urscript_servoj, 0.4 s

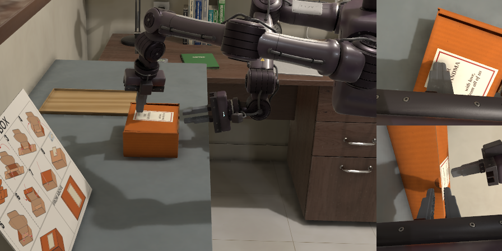R joints 98 -4 -123 101 -55 -78 89, 543 95 75, 96 23 -18, 18 4 98, 15. L joints 103 21 -106 58 -68 18 69, 680 125 98, 22 -21 -95, -88 -47 -10, 0. Torso joints 618. Base. Camera 141 1686 739, 22 -89 -39, -97 -25 2
servoj([1.7124, -0.0632, -2.1454, 1.7714, -0.9591, -1.3666, 1.5604]) # right
rq_move(220) # right
servoj([1.7967, 0.3592, -1.8507, 1.0036, -1.1918, 0.3102, 1.1968]) # left
rq_move(255) # left
set_torso([0.618])
set_base([0.000, 0.000, 0.0000])

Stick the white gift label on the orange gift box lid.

servoj([1.7323, -0.1387, -2.2375, 1.7030, -0.9050, -1.2937, 1.6065]) # right
servoj([1.7909, 0.4581, -1.8009, 1.2193, -1.1951, 0.2213, 1.2946]) # left
rq_move(251) # left
set_torso([0.619])
set_base([0.000, 0.000, 0.0002])
